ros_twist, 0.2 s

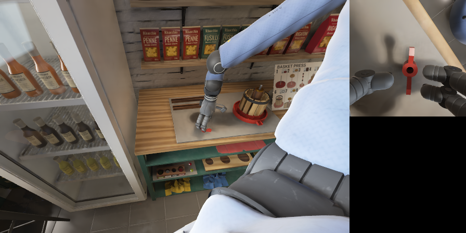R 479 -511 62, 0 -1 -100, -38 93 -1, 38, tips 0 -31 159, 15 30 160, -15 30 160. Base. Camera 122 -55 639, 60 -41 -68, -57 -82 0

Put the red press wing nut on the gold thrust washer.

twist: {linear: {x: -0.001, y: 0.009, z: -0.116}, angular: {x: 0.01, y: 0.00, z: -0.04}}
gripper: {position: 0.039}
thumb: {thumb_x: 0.000, thumb_y: 0.000, thumb_z: 0.000}
index: {index_x: 0.000, index_y: 0.000, index_z: 0.000}
middle: {middle_x: 0.000, middle_y: 0.000, middle_z: 0.000}
cmd_vel: {linear: {x: 0.000, y: 0.000}, angular: {z: 0.00}}
